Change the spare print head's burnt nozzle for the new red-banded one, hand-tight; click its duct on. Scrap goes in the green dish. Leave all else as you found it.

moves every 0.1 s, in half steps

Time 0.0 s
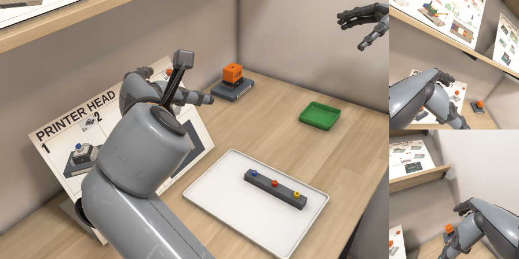C539 R593597461411546499487475596096t517487622i529606624m506607625r482607621e693602372 L484575367547544577584505446096t517513622i529394624m506393625r482393621e534597259

hold
E510503
E535512
E569523
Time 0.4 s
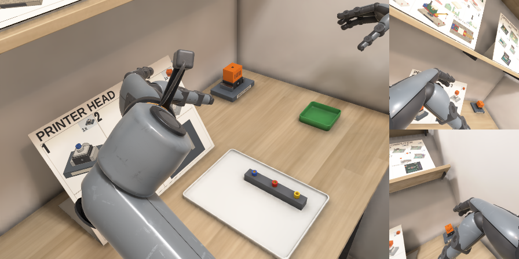C539 R593597461411546499487475596096t517487622i529606624m506607625r482607621e693602372 L484575367547544577584505446096t517513622i529394624m506393625r482393621e534597259

E598533
E612538
E607536
E582528
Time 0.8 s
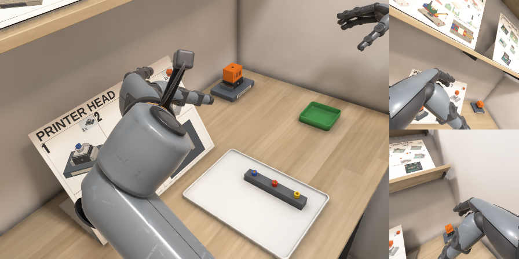C539 R593597461411546499486475596096t517487622i529606624m506607625r482607621e693602372 L484575367547544577584505446096t517513622i529394624m506393625r482393621e534597259

hold
hold
hold
hold
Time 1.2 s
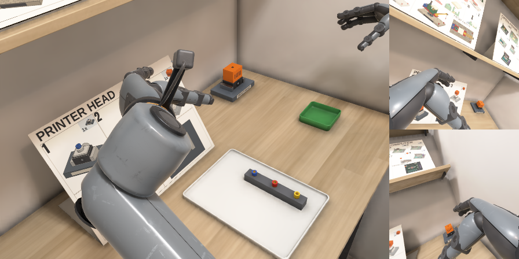C539 R593597461411546499486475596096t517487622i529606624m506607625r482607621e693602372 L484575367547544577584505446096t517513622i529394624m506393625r482393621e534597259

hold
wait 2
R496506493490500507500 L503508489498496504500
R493512484478502515500 L505518476496490507500
R491516476466502522500 L509530461494484508500
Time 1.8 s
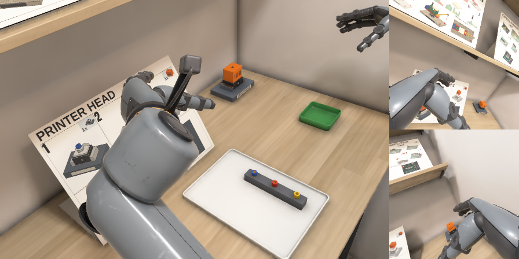C539 R592599460409541496488482598096t517487622i529606623m506607625r482607621e693603370 L484577365543546577586506449096t517513622i529394623m506393625r482393621e535598255

R487518471458504529500 L512538449494480508500
R487520471453506531500 L516542441494478508500
R486518474451506533500 L517544440493476507500
R486516477453506531500 L517546440493476504500
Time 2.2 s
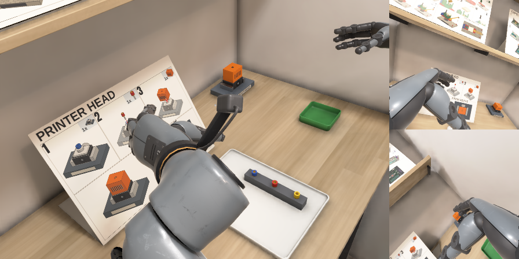C539 R589602454402517490492514599096t517487622i529606623m506607625r482607621e690605365 L486586353527552581593510463096t517513622i529394623m506393625r482393621e544601240

R488514481453508531500 L517546440493476498500e552508439
R489514483453508531500 L515542444494478494500
R489514486453510531500 L514534451494480494500
R489514488453510531500 L511526462496486496500
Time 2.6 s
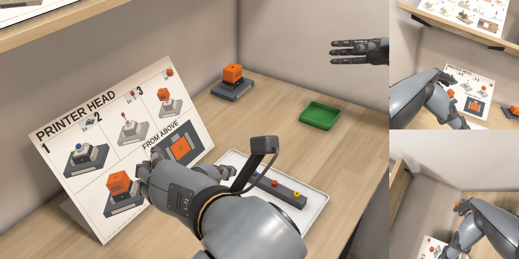C539 R586604450401490494491546588096t517487622i529606623m506607625r482607621e688607359 L489595341514555582598506479096t517513622i529394623m506393625r482393621e555602228

R489514491453510531500 L508518476497492497500
R489514491453510529500 L504508490
R487514493453510529500 L500502497499498499500
R487516493451512530500 L500500500
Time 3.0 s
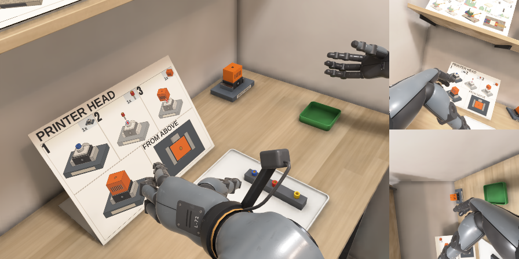C539 R584606449406469509483571568096t517487622i529606623m506607625r482607621e686607356 L490597338511556582599505484096t517513622i529394623m506393625r482393621e558602226

R486518494451512530500
R486520494453510529500
R485522493451510527500
R483524491451510527500
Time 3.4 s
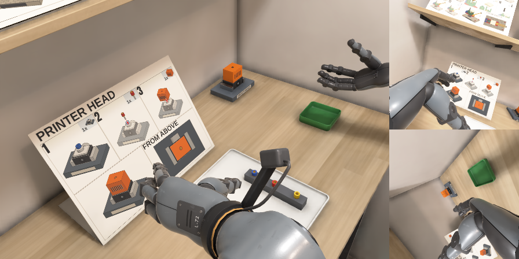C539 R581610448416456531470586540096t517487622i529606623m506607625r482607621e686607356 L490597338511556582599505484096t517513622i529394623m506393625r482393621e558602226

R480524491450510526500e516490526
R479526490450510526500e525486540
R478528488449510524500e527486549
R475530485447510523500
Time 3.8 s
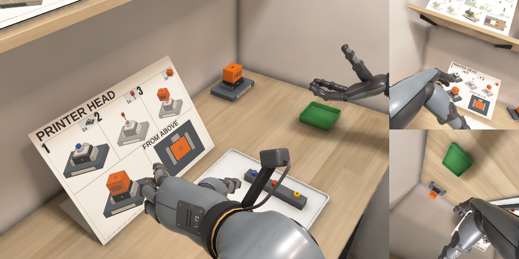C539 R577616447428457554455589510096t517487622i529606623m506607625r482607621e689606362 L490597338511556582599504484096t517513622i529394623m506393625r482393621e558601226

R471530481447510523500
R468532478447508523500e513490565
R465532475447506520500e503496558
R463534469446506519500e497500558
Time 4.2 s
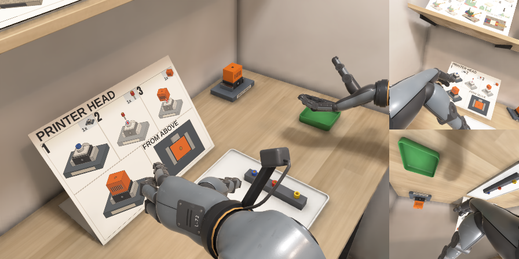C539 R571623443438471573440577480096t517487622i529606623m506607625r482607621e692604376 L490597338511556582599505484096t517513622i529394623m506393625r482393621e558601226

R458534462444506517500e490506556
R454532458444504514500e485510553
R452530452444502514500e480512549
R450528445443502513500e473514547
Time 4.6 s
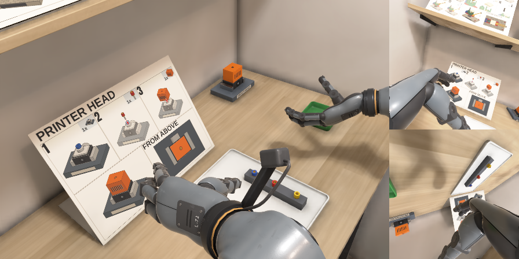C539 R561631434443496582431555454096t517487622i529606623m506607625r482607621e688606386 L490597338511556582599505484096t517513622i529394623m506393625r482393621e558601226

R448526439443500510500e469516546
R445522431442496506500e463518549
R444518424442494503500e459518547
R445514420445494500500e456518547
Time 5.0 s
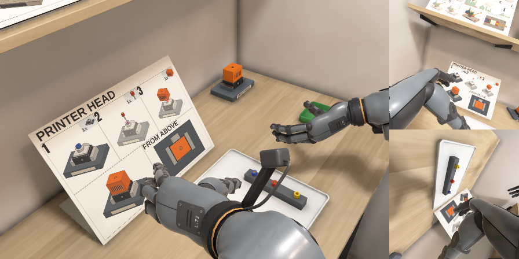C539 R549638419441528576429528435096t517487622i529606623m506607625r482607621e681611395 L490597338511556582599505484096t517513622i529394623m506393625r482393621e558601226

R451508422449492499500
R463504435460492499500
R477502453473494498500
R489500477
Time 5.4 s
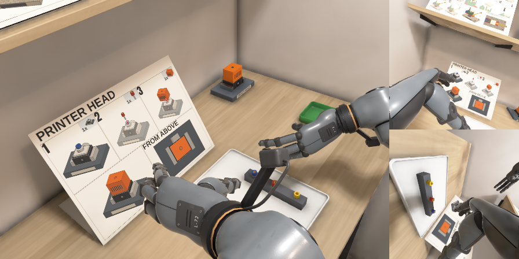C539 R541640405439549562432508427096t517487622i529606623m506607625r482607621e673614401 L490597338511556582599504484096t517513622i529394623m506393625r482393621e558601226

R497498494496498498500
hold
R500500500
B501500499
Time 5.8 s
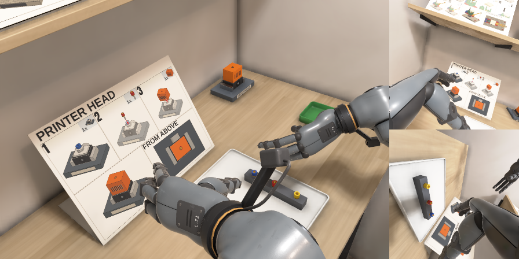C539 R541640404438550561433507426096t517487622i529606623m506607625r482607621e672613403 L490597338511556582599505484096t517513622i529394623m506393625r482393621e558601226

B508500492
B521500479
R496502504 B535499463
R493506507 L489506508 B547498450
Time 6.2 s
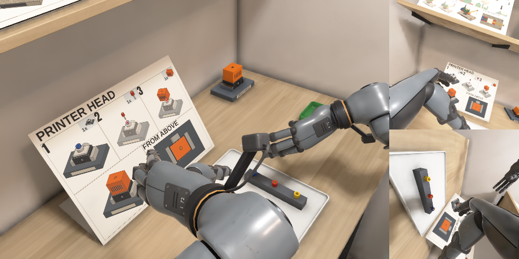C539 R539639411442550564429507430096t517487622i529606623m506607625r482607621e670613403 L485596347515556582598505478096t517513622i529394623m506393625r482393621e545601233

R493506507 L490506510 B555497441
L496502507500502500500 B559496438
B559497440
L504498501 B555497446
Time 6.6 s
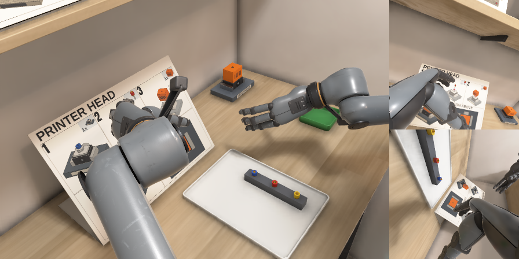C539 R534640437454550573418507444096t517487622i529606623m506607625r482607621e662613405 L470597385531556577592505460096t517513622i529394623m506393625r482393621e509601260

B547498454
B535498464
L506496494 B521499480
hold
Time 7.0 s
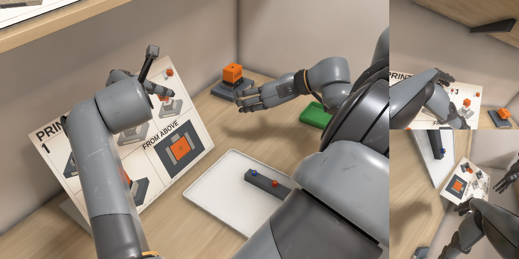C539 R534640454463551578412507453096t517487622i529606623m506607625r482607621e658613407 L463598410539556573586504450096t517513622i529394623m506393625r482393621e489601280

R504494493 L505494489
hold
hold
hold
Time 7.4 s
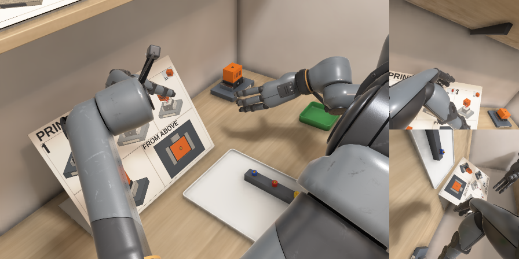C539 R534639453462550578412507453096t517487622i529606623m506607625r482607621e657613407 L464597407539556573587505451096t517513622i529394623m506393625r482393621e489601279

hold
R503500499
hold
hold
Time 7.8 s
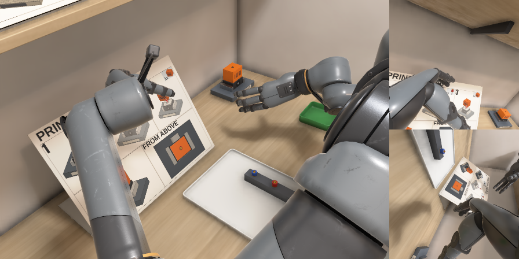C539 R534640453463550578412507453096t517487622i529606623m506607625r482607621e657613407 L464597408539556573587505450096t517513622i529394623m506393625r482393621e489601280

hold
hold
Rr500495501
Rr502473499
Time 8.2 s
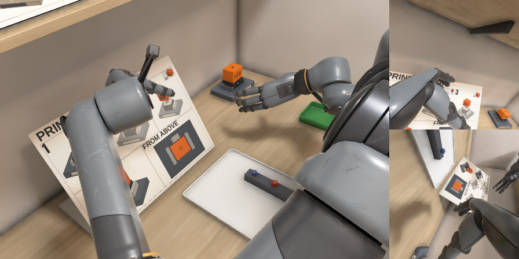C539 R534640453463550578412507453096t517487622i529606623m506607625r482606621e657613407 L464597408539556573587505450096t517513622i529394623m506393625r482393621e489601280

Rr505441478
Rr504441453
Rr502465449
Rr500491467
